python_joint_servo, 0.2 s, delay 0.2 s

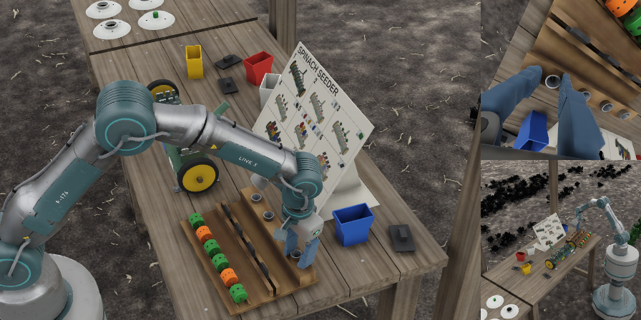R joints 34 37 89 7 57 -36, 532 -310 60, 1 13 -99, 4 99 13, 34. Torso joints 115. Base. Camera -196 -1028 1196, 49 59 -64, 74 -67 -5
arm.servo_j([0.599, 0.649, 1.560, 0.131, 0.996, -0.635])
arm.gripper.move(0.034)
torso.move(0.115)
base.move(0.000, 0.000, 0.000)

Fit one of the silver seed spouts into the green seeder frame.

arm.servo_j([0.600, 0.652, 1.560, 0.131, 0.994, -0.636])
arm.gripper.move(0.021)
